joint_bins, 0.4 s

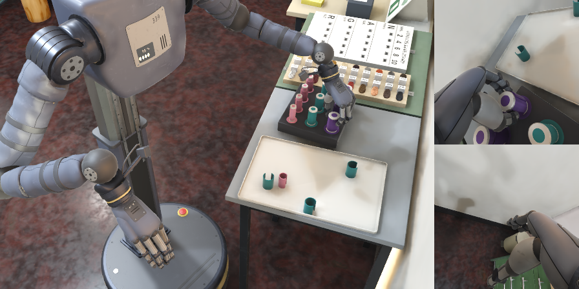R joints -10 40 5 136 31 -84 25, 404 -305 283, 0 0 -100, 100 0 0, 96, tips 15 -12 123, 21 106 124, 4 106 125, -13 107 122, -28 104 102. L joints -17 41 15 87 63 -49 -32, 408 494 101, 0 -1 -100, -99 17 0, 35, tips 16 -20 124, 24 -70 125, 6 -70 125, -10 -43 56, -22 -42 51. Torso joints 916. Base. Camera 946 -647 1234, -48 50 -72, 74 67 -3

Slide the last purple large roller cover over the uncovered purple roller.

130 128 126 128 127 127 129 255 128 128 128 128 128 128 128 128 128 128 128 128 128 128 128 132 126 124 119 130 132 121 54 128 128 128 128 128 128 128 128 128 128 128 128 128 128 128 128 128 128 128
